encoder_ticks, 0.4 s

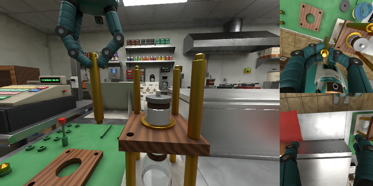R joints 104 89 -62 107 116 -109 -43, 377 -321 360, -1 0 -100, 0 100 0, 126, tips 0 -75 146, 12 74 147, -12 74 147. L joints 118 60 -77 110 -63 92 1, 376 106 313, 0 0 -100, 25 -97 0, 5, tips 0 11 143, 12 -12 145, -12 -11 146. Torso joints 480. Base. Head 5 7. Camera 200 8 275, 99 8 -13, 8 -100 0
3229,3058,1344,3261,3368,807,1562,126,0,-75,146,12,74,147,-12,74,147,3388,2734,1173,3305,1334,3099,2059,5,0,11,143,12,-12,145,-12,-11,146,480,0,0,2048,2102,2133

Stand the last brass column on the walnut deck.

3227,3056,1342,3261,3367,809,1562,126,0,-75,146,12,74,147,-12,74,147,3434,2617,1182,3272,1359,3085,2154,0,0,-11,131,12,7,137,-12,7,137,480,0,0,2048,2102,2133
